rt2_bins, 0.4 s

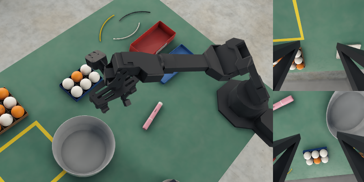R 309 -6 967, -2 0 -100, 1 100 0, 66. L 394 439 964, 4 0 -100, 4 100 0, 66. Camera 50 303 1764, 27 -43 -86, -65 -74 16

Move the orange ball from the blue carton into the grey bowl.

0 166 119 120 143 111 174 14 128 128 128 128 128 128 0
